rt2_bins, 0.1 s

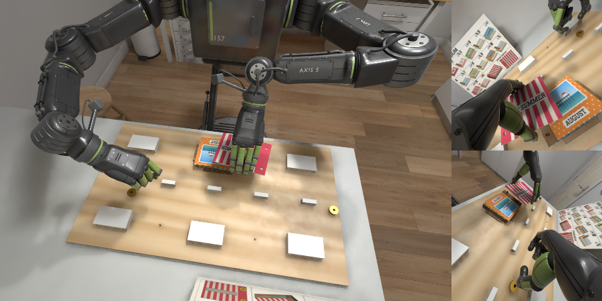R 541 -188 87, -1 1 -100, 1 100 1, 22, tips 17 21 107, 17 72 108, 6 44 74, -10 40 66, -22 39 59. L 421 60 91, -2 0 -100, -100 9 2, 96, tips 6 2 124, 22 -114 120, 4 -112 124, -14 -115 119, -28 -113 96. Base. Camera 777 59 636, -54 -6 -84, -14 99 2

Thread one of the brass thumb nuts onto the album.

0 133 119 126 128 127 128 198 128 128 128 128 128 128 128 128 128 128 128 128 128 128 128 123 116 126 128 128 133 27 128 128 128 128 128 128 128 128 128 128 128 128 128 128 128 128 128 128
